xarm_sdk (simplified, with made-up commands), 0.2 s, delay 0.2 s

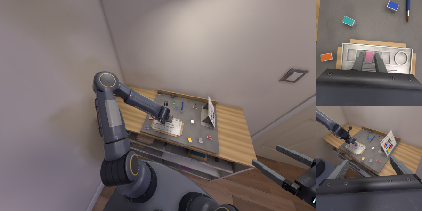R 291 -251 347, 59 64 -50, 73 -68 0, 110. L 468 178 44, 43 6 -90, 14 -99 0, 28. Base. Camera 42 34 715, 60 28 -75, 43 -90 0
right.set_servo_cartesian([290.5, -250.5, 346.9, -179.6, -60.0, 46.8])
right.set_gripper_position(850)
left.set_servo_cartesian([468.1, 177.8, 44.1, 180.0, -25.8, 8.2])
left.set_gripper_position(218)
base.move(0.0, 0.0, 0.0)

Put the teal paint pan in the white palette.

right.set_servo_cartesian([290.5, -250.8, 346.9, -179.6, -60.0, 46.8])
left.set_servo_cartesian([481.8, 190.8, 73.7, 180.0, -25.8, 5.2])
base.move(0.0, -0.1, 0.0)
